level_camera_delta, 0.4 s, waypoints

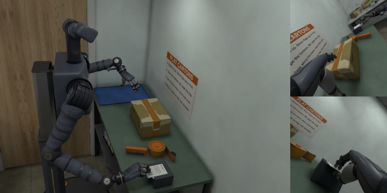R 93 1075 1058, 81 50 30, 47 -87 18, 11, tips 16 33 124, 24 58 126, 6 59 126, -10 40 66, -21 39 60. L -44 953 1730, 17 97 -15, -72 23 65, 96, tips 15 24 116, 21 -118 117, 4 -118 118, -12 -119 114, -28 -114 95. Base. Camera 1153, 4 50 87, 100 -8 0

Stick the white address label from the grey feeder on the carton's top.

R500500500500500500489t500507500i499495500m500495499r500500500l500500500 L500500500t500500500m500499499r500500500l499499499 B500500499
